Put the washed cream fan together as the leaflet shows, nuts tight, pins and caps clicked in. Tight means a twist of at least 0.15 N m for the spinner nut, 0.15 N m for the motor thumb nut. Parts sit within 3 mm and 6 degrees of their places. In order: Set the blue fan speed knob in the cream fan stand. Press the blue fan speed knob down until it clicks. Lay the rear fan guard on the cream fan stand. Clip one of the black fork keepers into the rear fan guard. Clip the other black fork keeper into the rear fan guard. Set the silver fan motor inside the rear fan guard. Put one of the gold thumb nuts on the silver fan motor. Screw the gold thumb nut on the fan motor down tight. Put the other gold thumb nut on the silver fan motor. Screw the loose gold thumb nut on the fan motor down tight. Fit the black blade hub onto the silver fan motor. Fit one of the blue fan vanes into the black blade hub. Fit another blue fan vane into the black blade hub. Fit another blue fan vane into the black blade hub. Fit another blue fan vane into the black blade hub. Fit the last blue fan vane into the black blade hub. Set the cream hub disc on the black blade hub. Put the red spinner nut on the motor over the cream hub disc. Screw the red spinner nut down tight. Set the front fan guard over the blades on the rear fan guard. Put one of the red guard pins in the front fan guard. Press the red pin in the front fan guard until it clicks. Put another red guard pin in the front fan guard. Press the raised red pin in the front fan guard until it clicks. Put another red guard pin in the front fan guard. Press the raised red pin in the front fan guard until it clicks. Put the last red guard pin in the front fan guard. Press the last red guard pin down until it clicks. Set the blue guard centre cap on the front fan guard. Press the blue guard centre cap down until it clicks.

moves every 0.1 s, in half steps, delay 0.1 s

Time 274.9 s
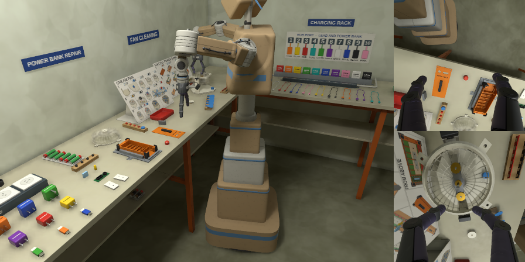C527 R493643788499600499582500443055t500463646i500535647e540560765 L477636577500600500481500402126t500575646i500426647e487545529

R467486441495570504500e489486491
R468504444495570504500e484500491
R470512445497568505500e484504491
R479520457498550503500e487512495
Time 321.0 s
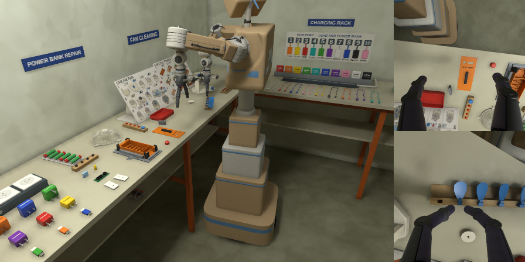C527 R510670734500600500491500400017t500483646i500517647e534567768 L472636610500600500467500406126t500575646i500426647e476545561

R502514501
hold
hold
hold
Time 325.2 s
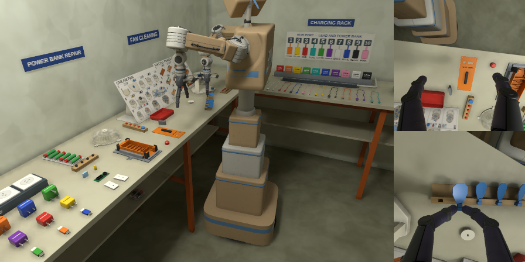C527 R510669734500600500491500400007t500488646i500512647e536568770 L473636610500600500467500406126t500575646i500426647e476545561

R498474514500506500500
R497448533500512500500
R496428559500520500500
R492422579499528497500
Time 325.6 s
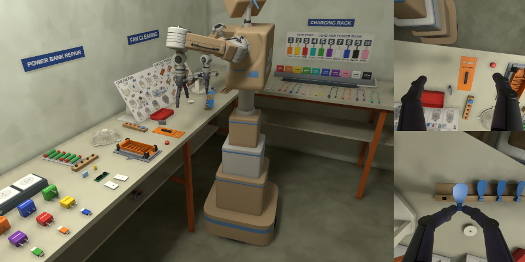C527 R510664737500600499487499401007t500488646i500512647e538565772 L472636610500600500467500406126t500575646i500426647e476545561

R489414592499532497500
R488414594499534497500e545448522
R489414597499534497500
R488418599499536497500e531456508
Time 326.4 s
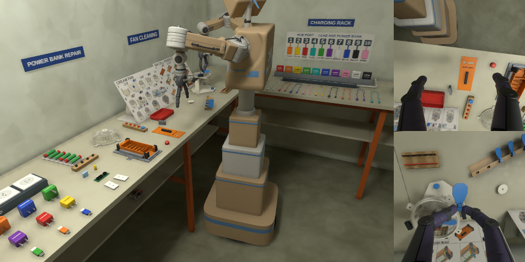C527 R505635777501600496441498419007t500488646i500512647e555547781 L473636610500600500467500406126t500575646i500426647e476545561

R491524587503530499500
R495530554503520499500
R499522523
R500508504
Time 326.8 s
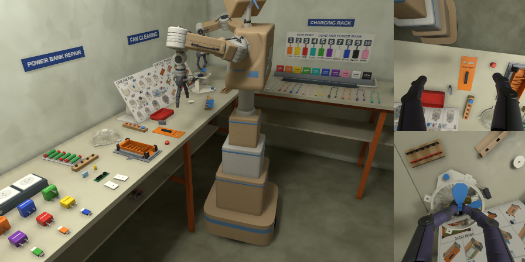C527 R502639796502600495425498434007t500488646i500512647e549552779 L473636610500600500467500406126t500575646i500426647e476545561

R501500496
hold
R503498497502500501500
hold
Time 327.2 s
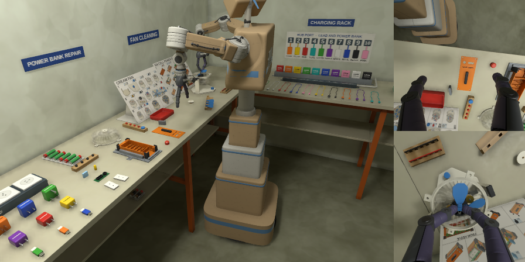C527 R502640797502600495424498435007t500488646i500512647e548553778 L473636610500600500467500406126t500575646i500426647e476545561

R501502498
R501512498499502502500
R501516496
R503508497
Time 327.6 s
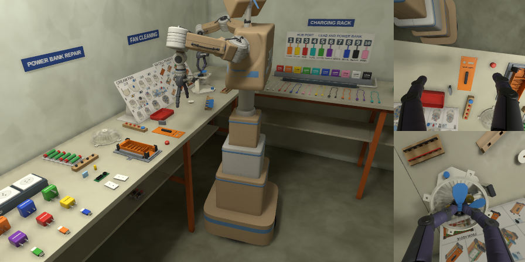C527 R502641797501600496424498435007t500488646i500512647e549554779 L473636610500600500467500406126t500575646i500426647e476545561

hold
hold
hold
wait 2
R502496494
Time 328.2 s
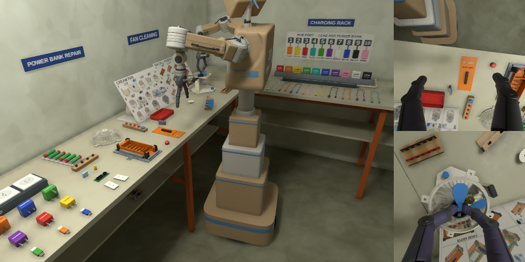C527 R502643797501600496423498436007t500488646i500512647e549554779 L473636610500600500467500406126t500575646i500426647e476545561

hold
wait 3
R504498500
R504500500
R503502497
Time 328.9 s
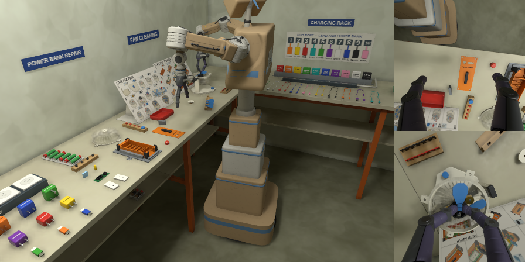C527 R502643797501600496423498436007t500488646i500512647e549554779 L473636610500600500467500406126t500575646i500426647e476545561

hold
R503500497
R503502497
R503504497
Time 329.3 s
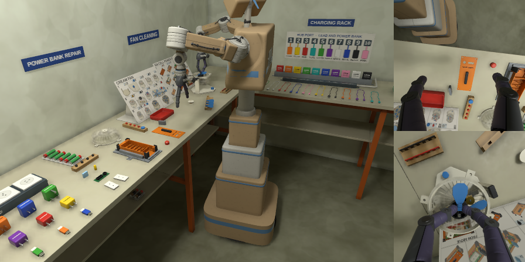C527 R502644797501600496423498436007t500488646i500512647e549555779 L473636610500600500467500406126t500575646i500426647e476545561

R503504497
R503506499
hold
R501500496
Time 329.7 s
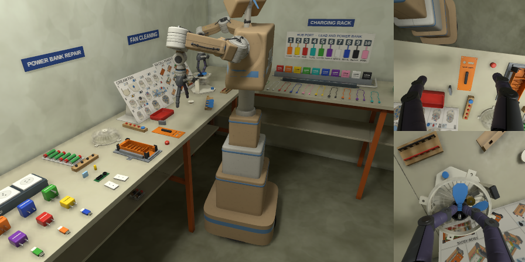C527 R502645797501600496423498436007t500488646i500512647e549556779 L473636610500600500467500406126t500575646i500426647e476545561

hold
hold
hold
R501496496498514499500
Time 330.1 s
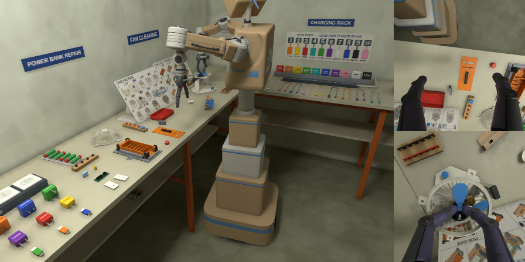C527 R502646797501600496423498436007t500488646i500512647e549556779 L473636610500600500467500406126t500575646i500426647e476545561

R501496496498526499500
R500498494500538500500
R498498495502546501500
R496496494500556500500
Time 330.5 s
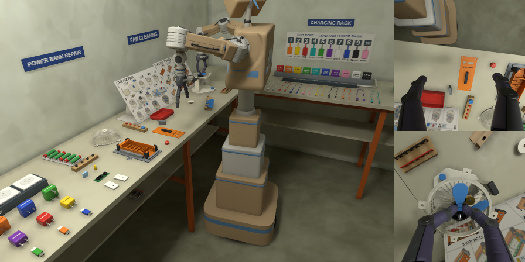C527 R501646796501600495414498449007t500488646i500512647e549557779 L473636610500600500467500406126t500575646i500426647e476545561

R494496493500564500500
R493498495500574500500
R493498495500580500500
R493498497500584500500e491504494
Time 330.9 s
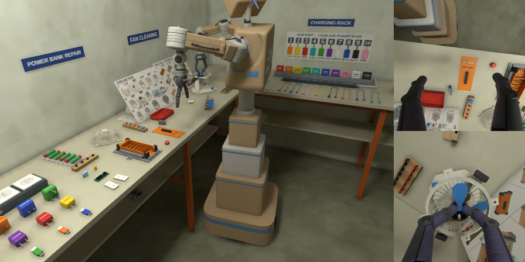C527 R500646796498600495400498491007t500488646i500512647e549559780 L473636610500600500467500406126t500575646i500426647e476545561

R492496499501584498500e487502495
R492496499500578500500e489504491
R494498500500570500500e490504494
R496494500500560500500
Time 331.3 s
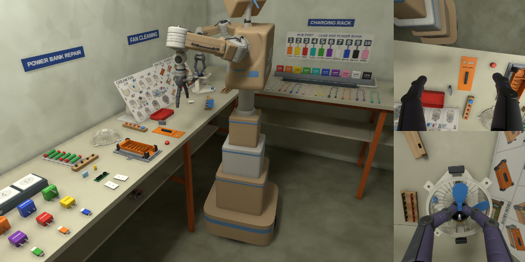C527 R498646796497600497412499548007t500488646i500512647e548560779 L473636610500600500467500406126t500575646i500426647e476546561

R497496501500550500500
R499498502502540501500
R499496502502532501500
R503496499500520500500
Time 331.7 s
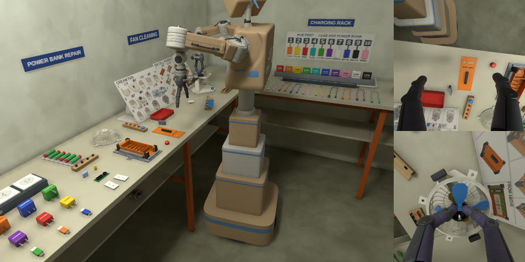C527 R496646797496600498434499575007t500488646i500512647e548561779 L473636610500600500467500406126t500575646i500426647e476545561

hold
hold
hold
Rt500503499i500495498
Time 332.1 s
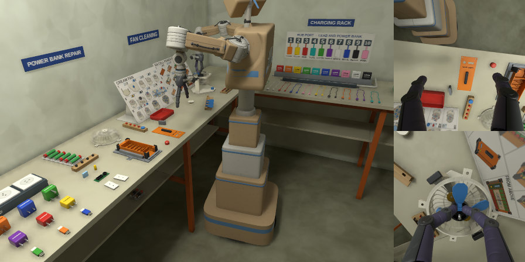C527 R496646797496600499443499582007t500488646i500512647e547561779 L473636610500600500467500406126t500575646i500426647e476545561

Rt500499500i500499500
Rt500498500i500502500
Rt500497500i500504500
hold
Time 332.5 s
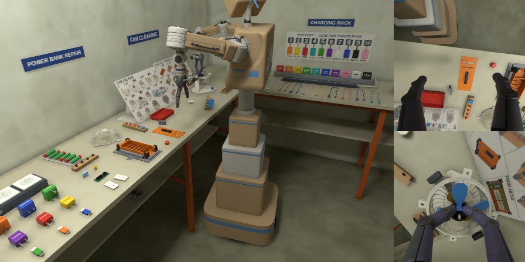C527 R496646797496600499443499582011t500486646i500514647e547561779 L473636610500600500467500406126t500575646i500426647e476545561

Rt500498500
Ri500501500
hold
hold
R501496496
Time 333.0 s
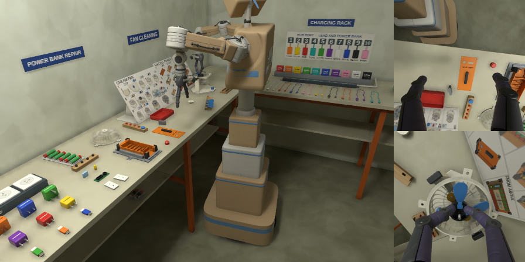C527 R496646797496600499443499582016t500484646i500516647e547561779 L473636610500600500467500406126t500575646i500426647e476545561

hold
R503496497
hold
hold
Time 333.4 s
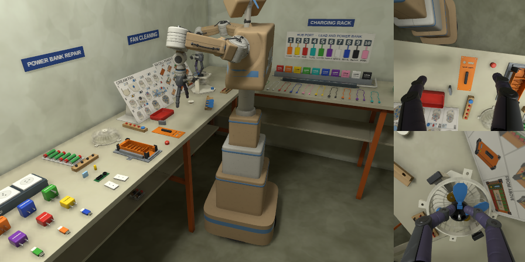C527 R496646797496600499443499582016t500484646i500516647e547561779 L473636610500600500467500406126t500575646i500426647e476545561

hold
R503492497
R502484494t500499500
R504466491500494500500e496476494
R506456481500486500500e501464496
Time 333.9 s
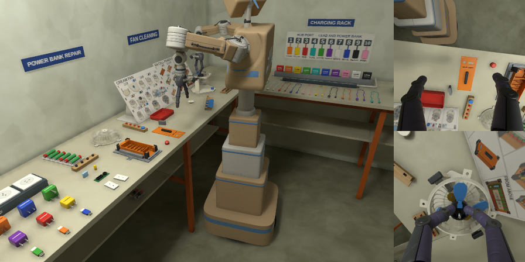C527 R496644797496600499443499582016t500484646i500516647e548561779 L473636610500600500467500406126t500575646i500426647e476545561

R511468457501464498500e508470501
R514492434501444498500e511486504
R515512424501432498500e507494503
R517520421501428498500e500500500
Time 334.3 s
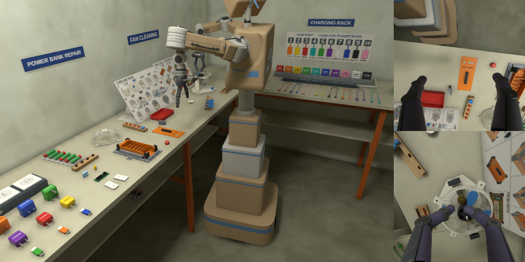C527 R497639789496600499425498566017t500483646i500516647e551555780 L473636610500600500467500406126t500575646i500426647e476545561

R516518422501428498500
R517520421498428499500
R517522421498428499500
R517522421500428500500
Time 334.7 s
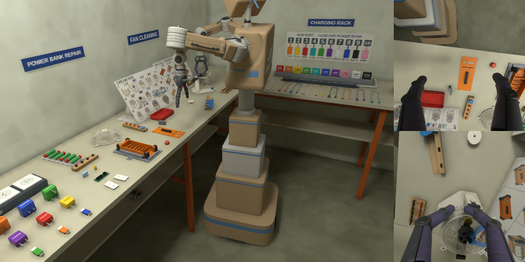C527 R501645771499600498401499514017t500483646i500516647e551555780 L473636610500600500467500406126t500575646i500426647e476545561

R514520422501430498500
R514520422501430498500
R514520422500430500500e468502478
R517520421500428500500
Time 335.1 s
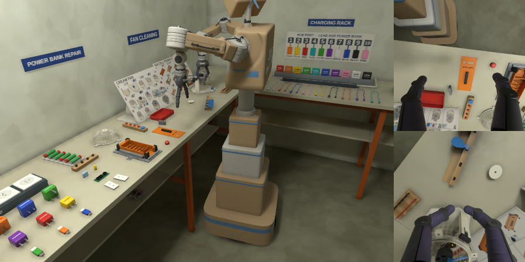C527 R503649755500600499407500464017t500483646i500516647e547556778 L473636610500600500467500406126t500575646i500426647e476545561

R519520421500428500500
R516522422500430500500
R514522422500430500500
R516522422500430500500
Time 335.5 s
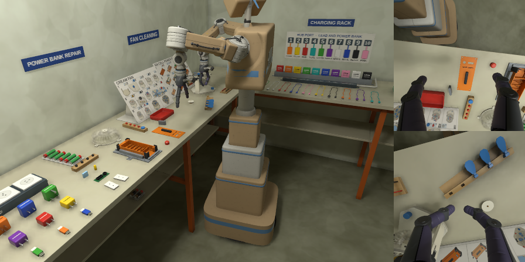C527 R506654741500600500432500427017t500483646i500516647e540557773 L473636610500600500467500406126t500575646i500426647e476545561

R517520427500432500500
R515524431500436500500
R510528448499452502500
R510530465499468502500
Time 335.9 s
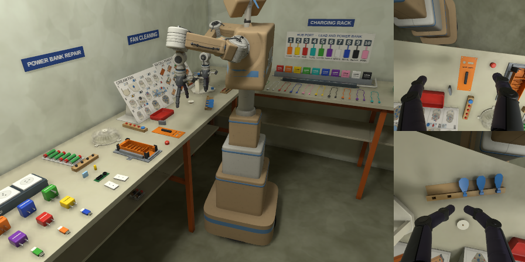C527 R509660724500600501480501402017t500483646i500516647e531560764 L473636610500600500467500406126t500575646i500426647e476545561

R506518485
R504508495500496500500
hold
hold
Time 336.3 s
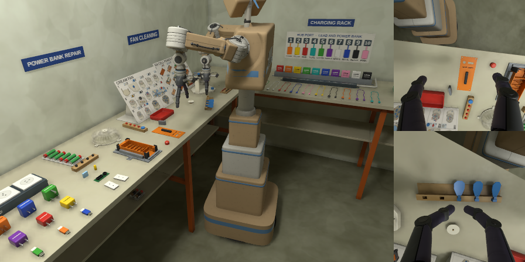C527 R509664721500600501490501401017t500483646i500516647e528564761 L472636610500600500467500406126t500575646i500426647e476545561

hold
hold
R503498503
R502498505
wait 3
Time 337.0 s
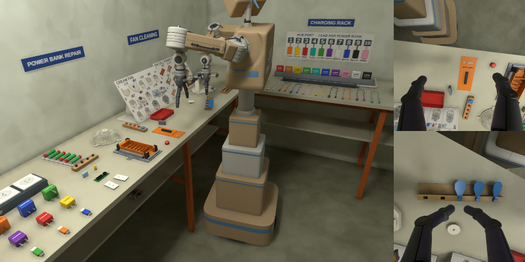C527 R509664722500600501489501401017t500483646i500516647e528564761 L473636610500600500467500406126t500575646i500426647e476545561

R503524499498498499500
R503550499
R503560499
R503548499
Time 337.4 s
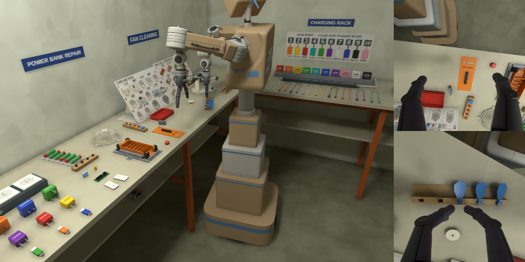C527 R509669722501600500490500400017t500483646i500516647e528568761 L473636610500600500467500406126t500575646i500426647e476545561

R504528500
hold
hold
hold
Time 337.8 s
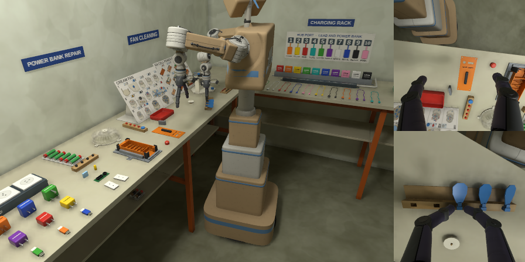C527 R509676721501600500490500400017t500483646i500516647e528573760 L472636610500600500467500406126t500575646i500426647e476545561

R502498501
R502500501
R503502499
R503502499
R503502499
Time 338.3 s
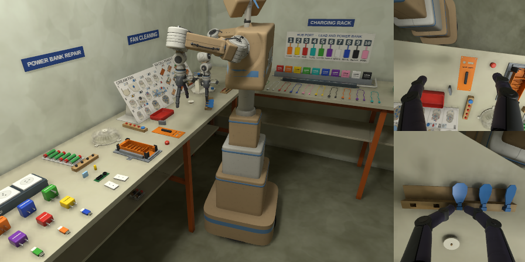C527 R509676721500600500490500400017t500483646i500516647e528573760 L472636610500600500467500406126t500575646i500426647e476545561

R502502501
R502502501
R502498501
Rt500499500
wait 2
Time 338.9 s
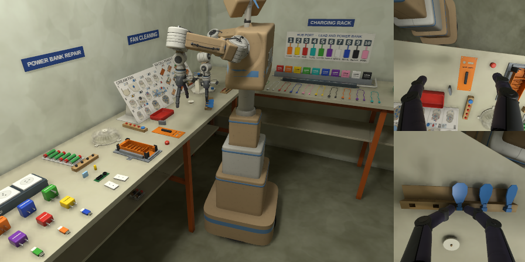C527 R509677721500600500490500400017t500483646i500516647e528574759 L472636610500600500467500406126t500575646i500426647e476545561

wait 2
R504498500
Rt500505500i500495500
hold
Rt500505500i500495500
Rt500505500i500495500
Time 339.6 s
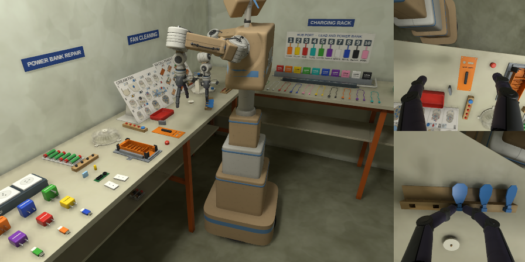C527 R509677721500600500490500400010t500486646i500513647e528574760 L473636610500600500467500406126t500575646i500426647e476545561

Rt500503499i500496498
R502500501t500506497i500491496
Ri500489495
Rt500507497i500489496
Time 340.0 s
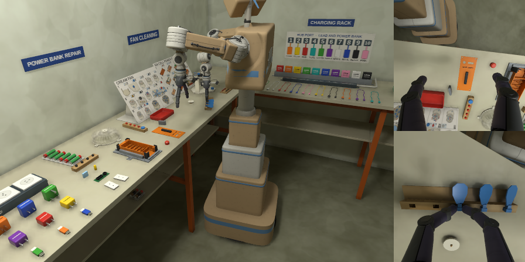C527 R509677721500600500490500400008t500488646i500513647e528574760 L473636610500600500467500406126t500575646i500426647e476545561

hold
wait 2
R502492501
R502486501
R502476501
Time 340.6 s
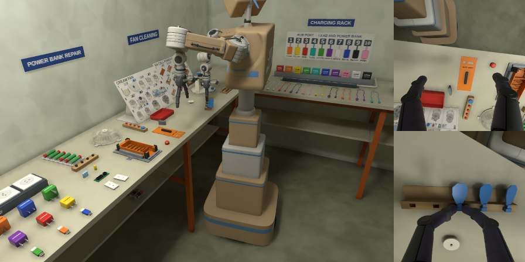C527 R509677721500600500490500400007t500488646i500512647e528574760 L472636610500600500467500406126t500575646i500426647e476545561

R503470499
R503466499
R504468501
R502480501
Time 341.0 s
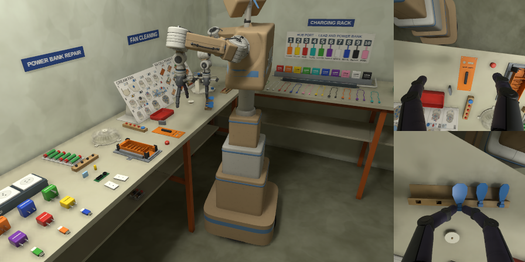C527 R509671721500600500490500400007t500488646i500512647e528570761 L473636610500600500467500406126t500575646i500426647e476545561

hold
hold
hold
R502474516
R500450537
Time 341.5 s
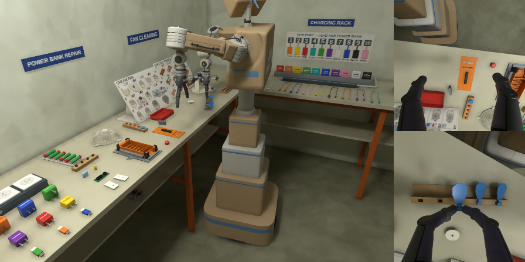C527 R509669721500600500490500400007t500488646i500512647e528569761 L472636610500600500467500406126t500575646i500426647e476545561

R497434566500498500500
R495430587498496499500
R493424603e563442553
R493424603499498497500
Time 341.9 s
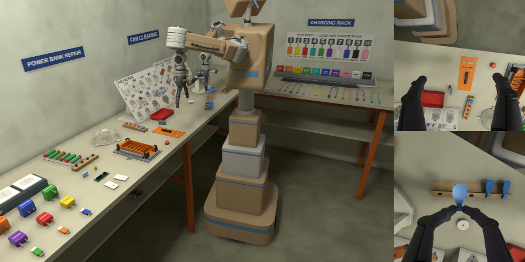C527 R508657734500600499492499400007t500488646i500512647e537560770 L472636610500600500467500406126t500575646i500426647e476545561

R494422605499498497500
R495424604499496497500
R493432607
R491442613501498498500
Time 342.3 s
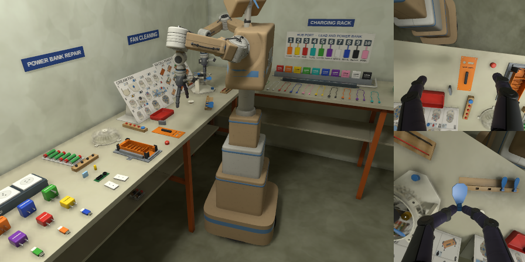C527 R507644753501600498493498400007t500488646i500512647e550550779 L473636610500600500467500406126t500575646i500426647e476545561

R492468615499498497500
R492488622499496497500e490496494
R493504624501496498500
R491512617503496499500
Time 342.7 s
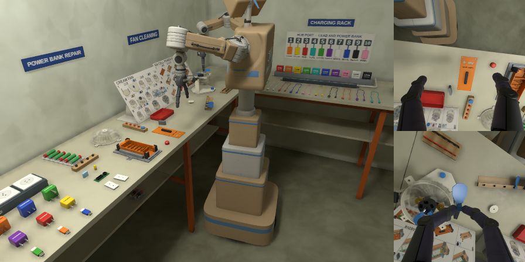C527 R505635780503600495495495400007t500488646i500512647e554547780 L473636610500600500467500406126t500575646i500426647e476545561

R493524586
R496528552
R499520523
hold
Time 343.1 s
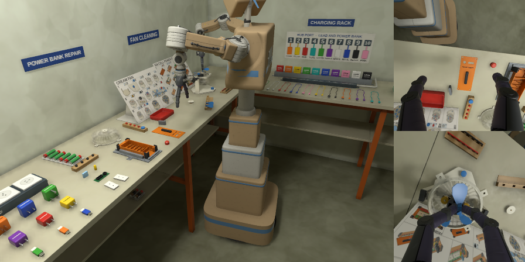C527 R503639799504600495497495400007t500488646i500512647e547551777 L472636610500600500467500406126t500575646i500426647e476545561

hold
hold
hold
hold
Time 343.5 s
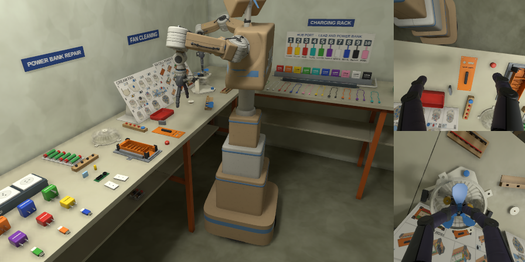C527 R503640800504600496497496400007t500488646i500512647e547552777 L473636610500600500467500406126t500575646i500426647e476545561

R502500494
hold
hold
hold
R503506497
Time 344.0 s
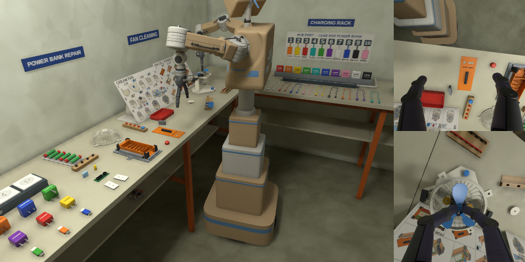C527 R503640799504600496497496400007t500488646i500512647e547552777 L473636610500600500467500406126t500575646i500426647e476545561

R503514497
R503512499498500499500
hold
R503498497
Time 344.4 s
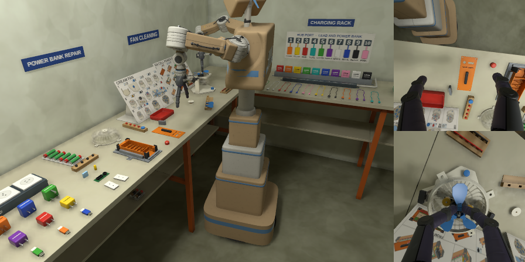C527 R503643800504600495497495400007t500488646i500512647e546554777 L473636610500600500467500406126t500575646i500426647e476545561

hold
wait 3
R503498497
R505500498
hold
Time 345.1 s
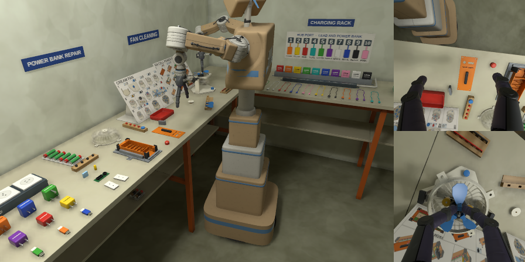C527 R503643800504600495497496400007t500488646i500512647e546554777 L473636610500600500467500406126t500575646i500426647e476545561

R503500497
R501504496
R501506496
R503506497
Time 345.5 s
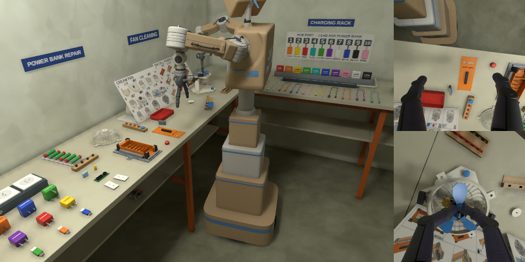C527 R503644800504600495497495400007t500488646i500512647e546555777 L473636610500600500467500406126t500575646i500426647e476545561

R503506497
R503508497e494516500
R503508497e494518500
R503506499e492516499
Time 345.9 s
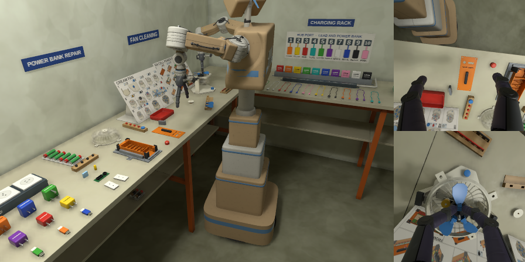C527 R503646800504600495497496400007t500488646i500512647e546556777 L473636610500600500467500406126t500575646i500426647e476545561

R503506497
hold
R503496497
hold
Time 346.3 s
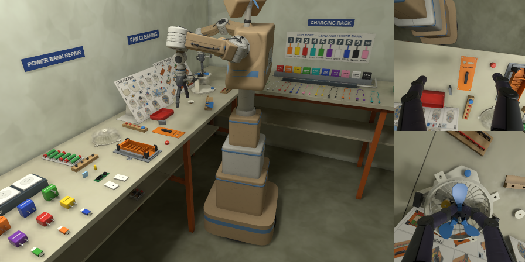C527 R503648800504600496497496400007t500488646i500512647e546558778 L473636610500600500467500406126t500575646i500426647e476545561

hold
hold
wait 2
Rt500506498
Rt500503499i500495498
